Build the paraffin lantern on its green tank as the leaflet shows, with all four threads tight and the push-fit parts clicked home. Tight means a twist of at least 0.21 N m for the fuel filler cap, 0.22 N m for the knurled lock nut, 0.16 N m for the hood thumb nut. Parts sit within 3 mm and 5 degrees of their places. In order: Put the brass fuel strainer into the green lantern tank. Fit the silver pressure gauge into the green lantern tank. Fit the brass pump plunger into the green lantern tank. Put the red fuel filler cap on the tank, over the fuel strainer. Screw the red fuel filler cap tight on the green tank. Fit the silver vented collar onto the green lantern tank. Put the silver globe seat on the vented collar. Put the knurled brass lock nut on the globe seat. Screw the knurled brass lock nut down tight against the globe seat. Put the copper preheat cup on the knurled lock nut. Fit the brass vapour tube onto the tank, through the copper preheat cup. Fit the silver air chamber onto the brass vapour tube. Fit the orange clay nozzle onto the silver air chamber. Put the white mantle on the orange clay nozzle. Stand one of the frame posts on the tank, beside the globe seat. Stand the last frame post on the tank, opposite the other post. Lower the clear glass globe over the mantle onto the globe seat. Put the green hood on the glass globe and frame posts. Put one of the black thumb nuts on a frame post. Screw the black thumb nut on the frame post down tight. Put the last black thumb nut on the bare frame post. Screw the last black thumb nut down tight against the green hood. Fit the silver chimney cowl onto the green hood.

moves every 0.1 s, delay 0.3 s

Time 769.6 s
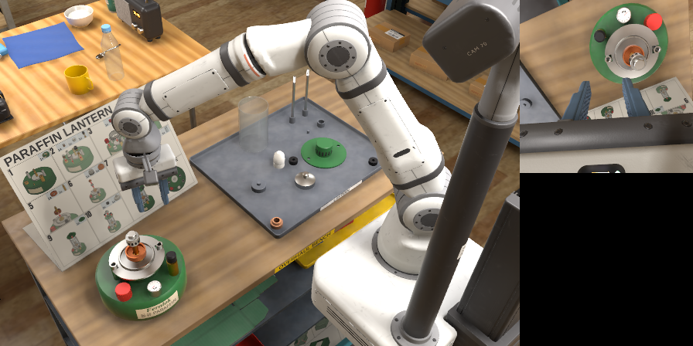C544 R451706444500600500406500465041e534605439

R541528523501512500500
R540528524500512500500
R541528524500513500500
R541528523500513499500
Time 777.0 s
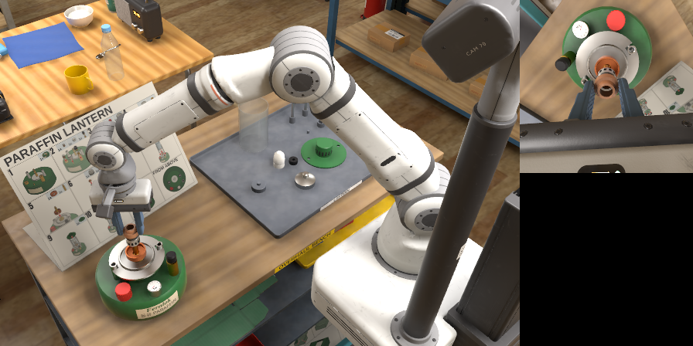C544 R436716435500600500400500500031e519616435

R500505500
R500504500
hold
hold
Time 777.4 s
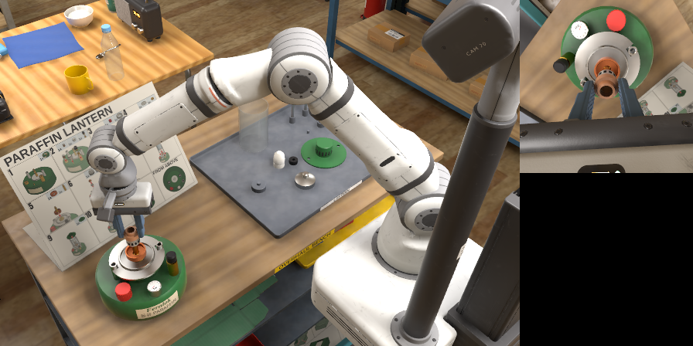C544 R436719435500600500400500500031e518617435

R500500500
hold
hold
hold
R500500500500500500510
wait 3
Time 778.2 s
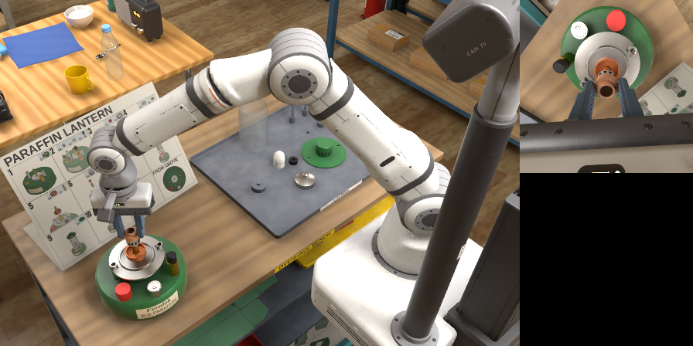C544 R436719435500600500400500500031e518617435

hold
hold
R500491500
R501480501
R504468504
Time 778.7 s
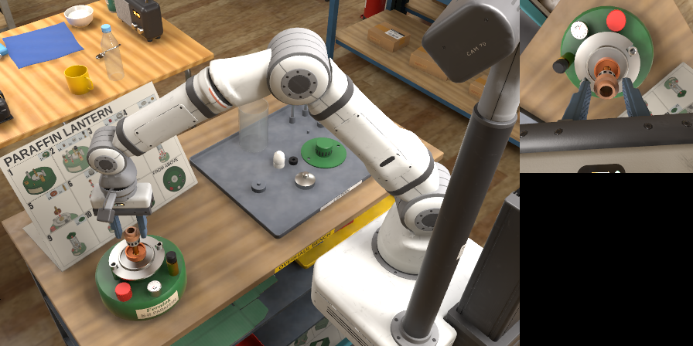C544 R436718435500600500400500500041e518617435

R508463509
R515470519500496500500
R522484529500492500506
R528500536500489499500
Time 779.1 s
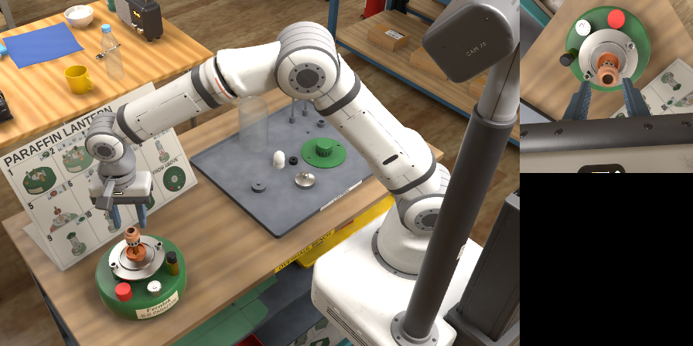C544 R437707436500600500400500500041e523612436

R531511539500488499500
R533517540500488500500
R533518541500488500500
R534518542500488500500
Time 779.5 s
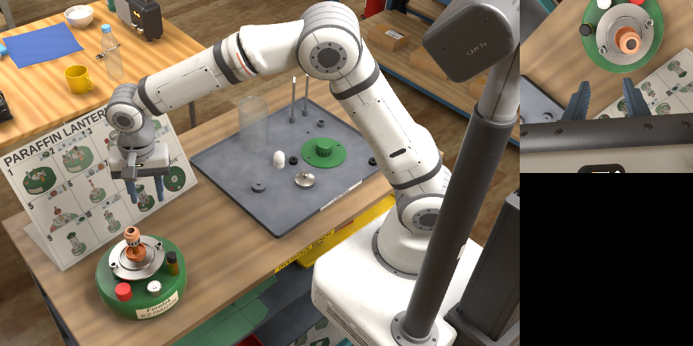C544 R448705450500600500401500485047e531607441

R533518542500488500500
R533518541501489500500
R533518541501489500500
R534518541500488499500
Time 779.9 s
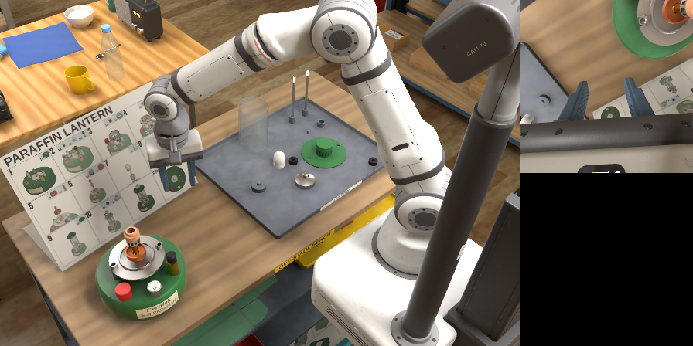C544 R462713468500600499405499468047e538604448

R534518542500488499500
R533518542501489500500
R533518541501489500500
R533518541500489500500
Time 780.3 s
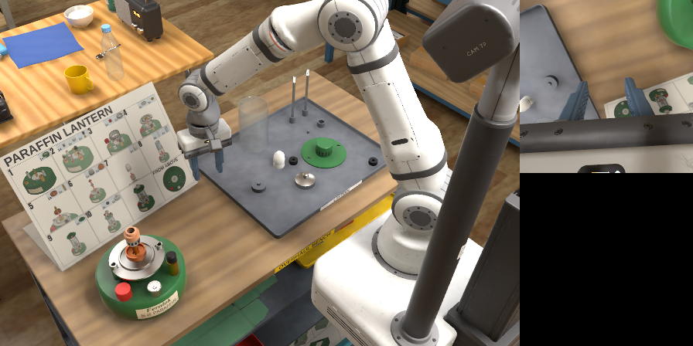C544 R478722487500600499413500451047e542603455

R533518541500488500500
R533518541500488500500
R533518541501489500500
R533518542501489500500
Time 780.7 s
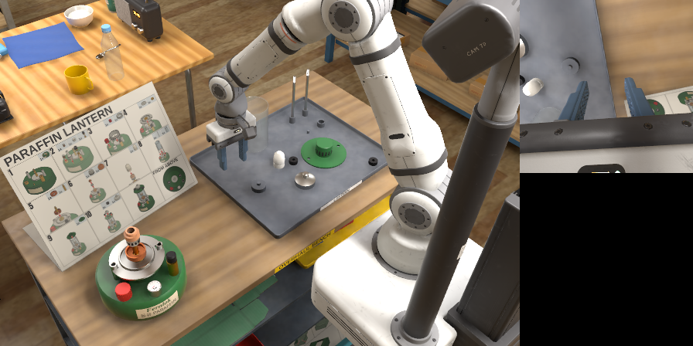C544 R490729503500600499421499439047e544605464

R532518542501488500500
R532518541500488499500
R532518540500489499500
R527516534501491500500
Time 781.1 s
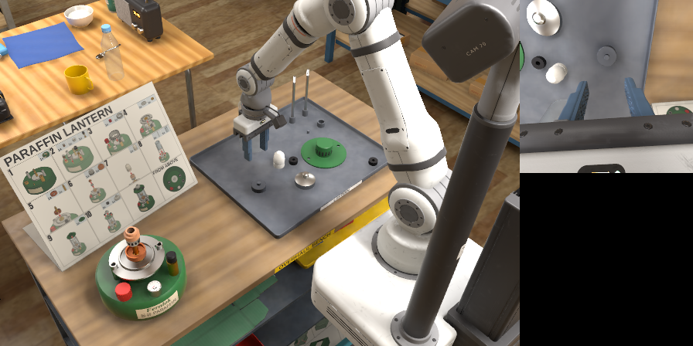C544 R506737522500600500434499425047e547608475

R521515526501493500500
R511514515501496500500
R504513506
R501509501
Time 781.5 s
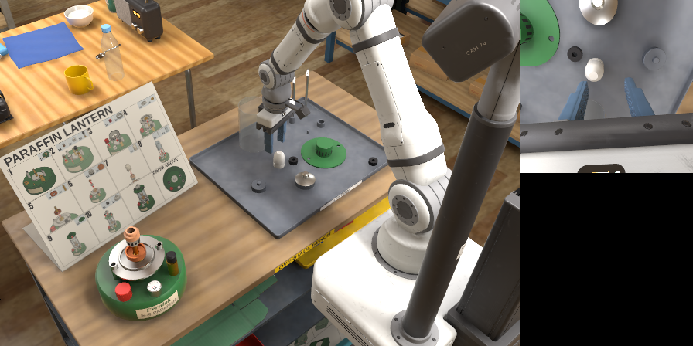C544 R516743534500600500443500418047e549613486

hold
R500500500500500500500
hold
R500500499
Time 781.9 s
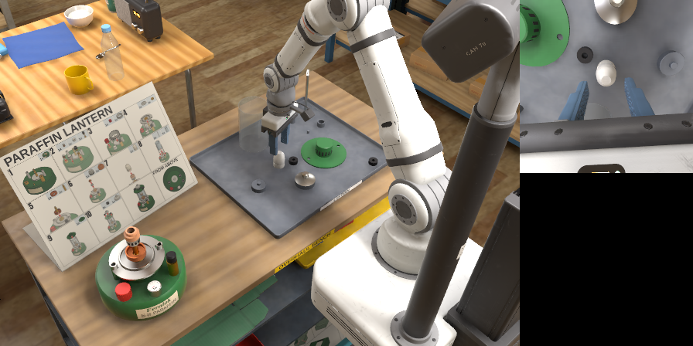C544 R517747536500600500444500417047e549615489

R501505499
R502512500
R501520501
R501525501
R500525500
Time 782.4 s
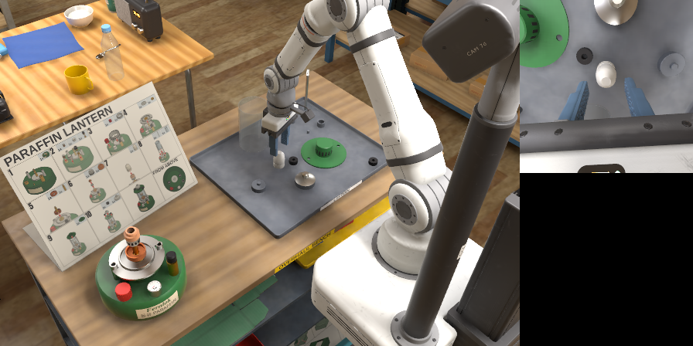C544 R517750536500600500444500417047e548616490

R500522499
R500516499
R501510500
hold
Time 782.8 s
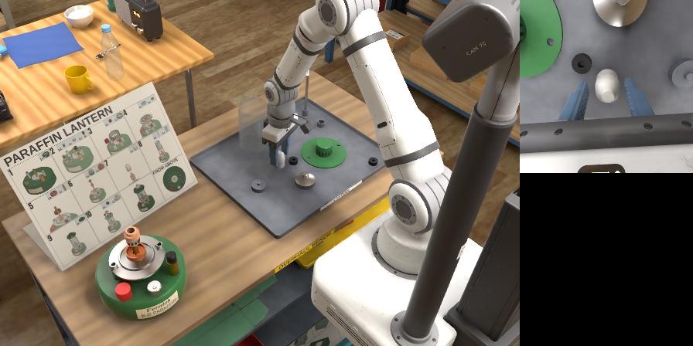C544 R517760536500600500444500417047e545622495

hold
R500500500500500500496
hold
hold
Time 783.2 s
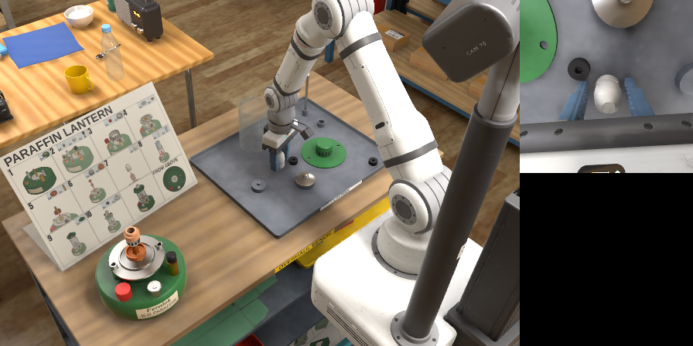C544 R517762536500600500444500417047e544624496

R500499500500500500496
hold
R500499500500500500496
hold
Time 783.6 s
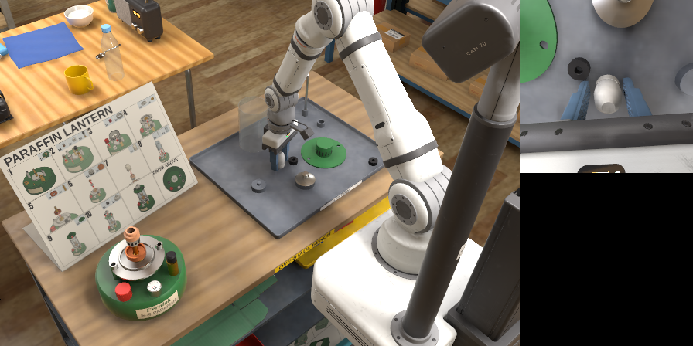C544 R517762536500600500444500417039e544624496

R500500499500500500496
hold
R500500500500500500496
hold
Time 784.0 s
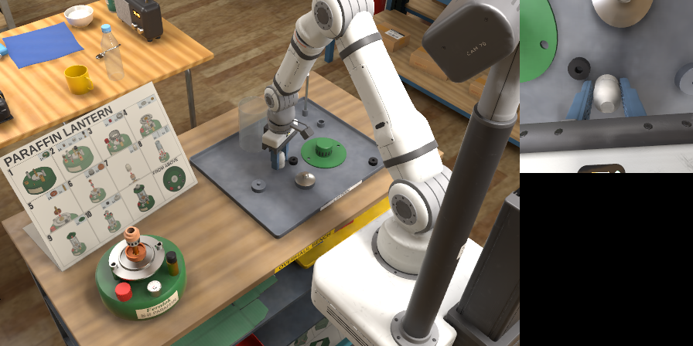C544 R517762536500600500444500417032e544624496

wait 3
R500490499
R499479498
R496468495
R492463489
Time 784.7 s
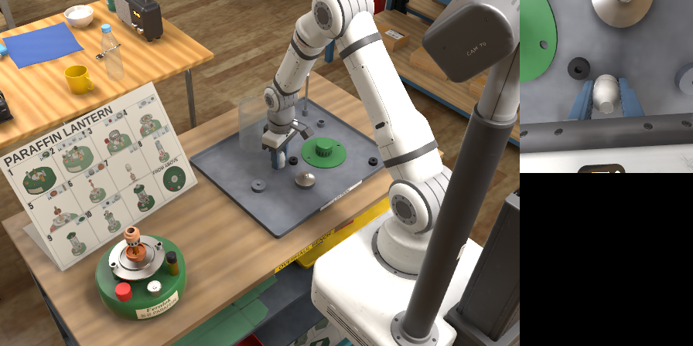C544 R517761536500600500444500417031e544623496

R484462480
R477465471
R472473464
R469481461
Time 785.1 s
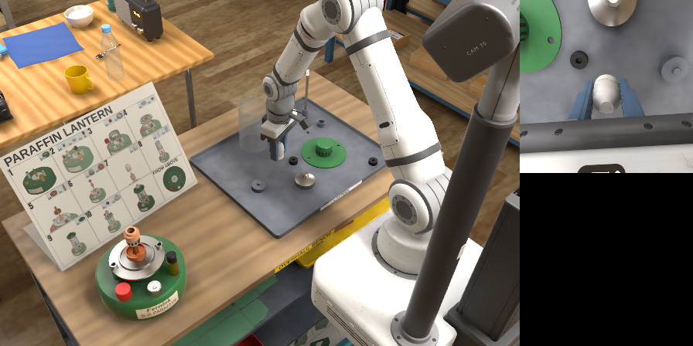C544 R515749533500600500444500417031e547614486

R467485460
R467486459500501500500
R468485459
R468485459
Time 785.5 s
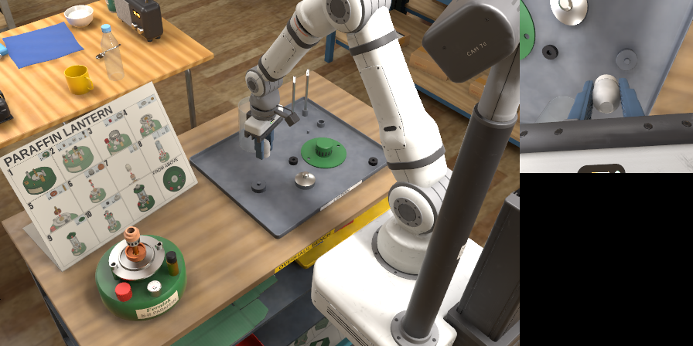C544 R503738518500600500444500417031e545608473

R468485459
R468486459
R467485460
R467485460499501500500
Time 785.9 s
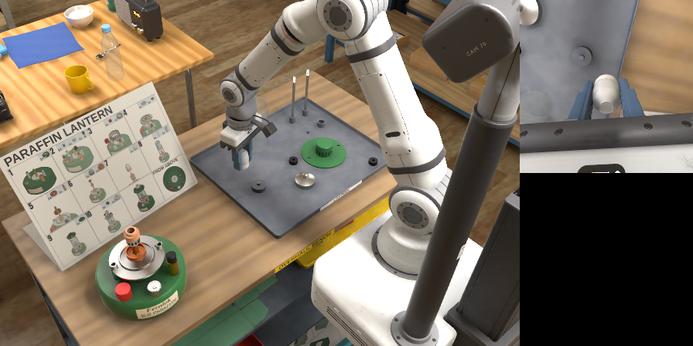C544 R489732501501600501443501418031e541606463

R468486459
R468486459
R467485459
R467485459
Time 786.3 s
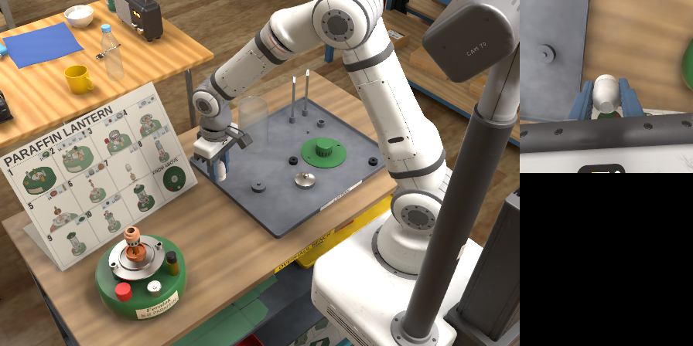C544 R473725481501600500443501418031e538605454

R467486459
R468486459500501501500
R468485460
R467485460
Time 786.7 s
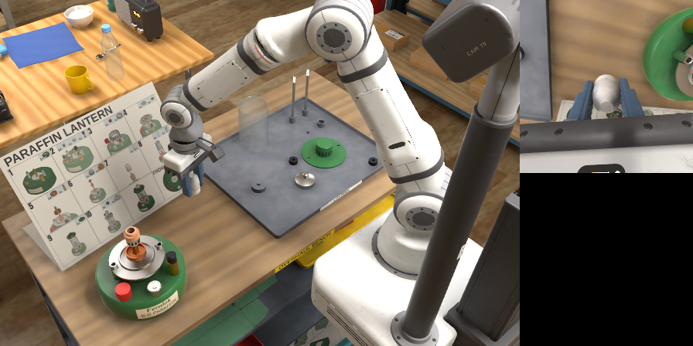C544 R459719464501600500443500418031e533606447

R467485459
R468487460
R472488465
R478493472500501500500
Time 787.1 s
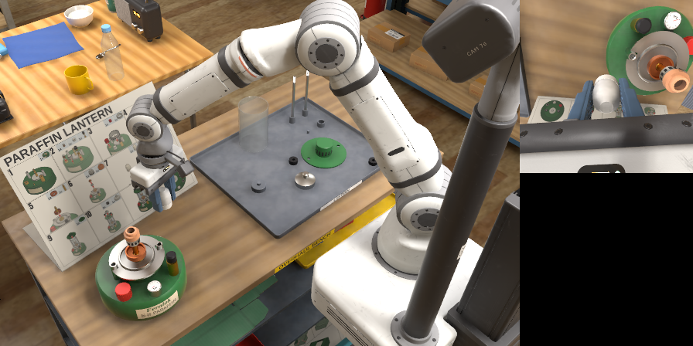C544 R447713449500600500442500419031e527610440

R487502483
R494509492
R499508498
hold
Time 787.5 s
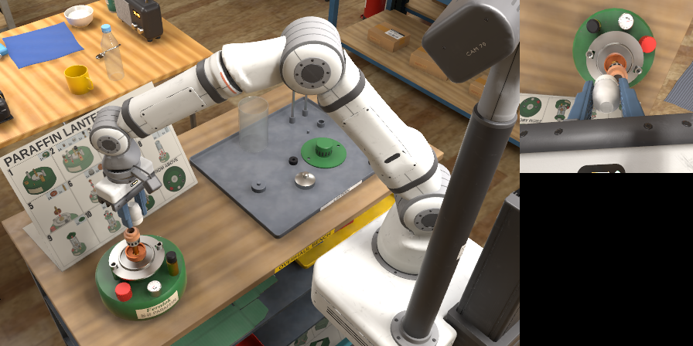C544 R436710435500600501441501419031e521614435

hold
hold
hold
R500502500
